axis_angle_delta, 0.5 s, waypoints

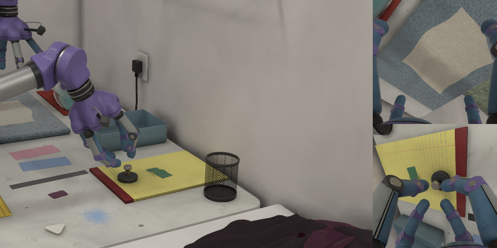R 691 -348 81, 48 -7 -87, -51 78 -35, 38, tips 0 -29 179, 28 0 179, 0 28 179, -29 0 178. L 604 258 151, 0 0 -100, 0 -100 0, 195, tips 0 110 179, 110 0 179, 0 -110 179, -110 0 179. Camera 111 -1534 621, 51 79 -33, 85 -53 5

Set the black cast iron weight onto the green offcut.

right position: 2.0 -0.3 -3.1; rotation: 0.39 0.87 0.32 0.2; gripper: 3.8; thumb: 0.0 0.0 0.0; index: 0.0 0.0 0.0; middle: 0.0 0.0 0.0; ring: 0.0 0.0 0.0
left position: 0.0 0.0 0.0; rotation: 0.82 -0.18 -0.54 0.1
